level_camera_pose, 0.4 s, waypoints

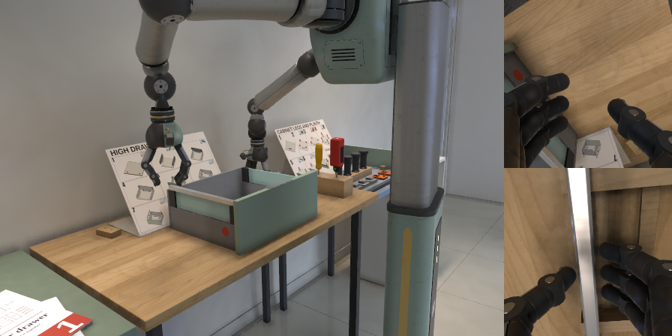R 9 489 1764, -1 100 0, -74 -1 67, 22, tips 0 -20 145, 23 19 146, 0 19 147, -23 19 146. L -226 280 1050, 0 100 1, -96 0 -28, 36, tips 0 28 145, 23 -26 146, 0 -26 146, -23 -26 146. Base. Camera 521, -1 24 97, 100 4 0
R502622691499600500426499567022t500500500i500500500m500500500r500500500 L444570513500600501404500472036t500500500i500500500m500500500r500500500 B500500500

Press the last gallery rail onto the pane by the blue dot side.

R502622691499600500426499567008t500508500i500494500m500492500r500492500 L444570513499600501404500472037
